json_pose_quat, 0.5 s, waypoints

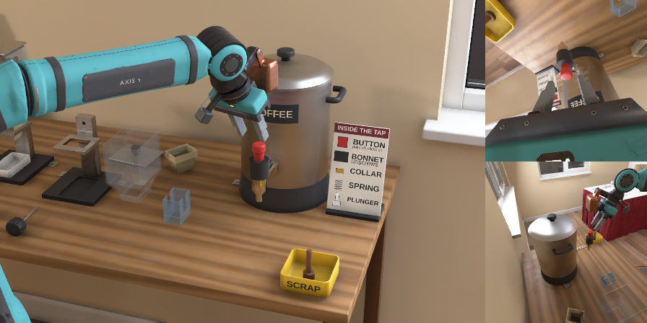R 415 -404 1054, 39 -23 -89, 50 86 0, 44. Base. Camera -1035 -530 1731, 89 9 -46, 9 -100 -2
{"arm": {"position": [0.415, -0.404, 1.054], "rotation": [0.225, 0.253, 0.939, -0.061], "gripper": 0.044}, "base": [0.000, 0.000, 0.000]}

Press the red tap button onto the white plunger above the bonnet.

{"arm": {"position": [0.398, -0.394, 1.092], "rotation": [0.225, 0.254, 0.939, -0.061]}}
